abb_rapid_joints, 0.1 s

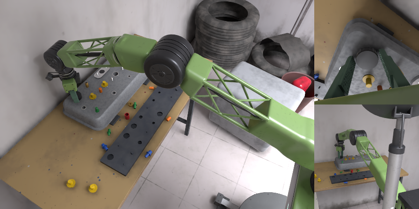R joints -6 65 46 0 69 -39, 1143 118 96, 0 0 -100, 71 -71 0, 54. Torso joints 623. Camera 459 569 933, 31 -55 -77, -87 -49 0
MoveAbsJ [-6.2,64.6,46.2,0.0,69.2,-38.8], vmax, fine, tool0;
g_MoveTo 54.3;
Set_torso [623.5];

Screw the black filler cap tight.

MoveAbsJ [-6.2,64.5,46.3,0.0,69.1,-56.9], vmax, fine, tool0;
g_MoveTo 34.3;
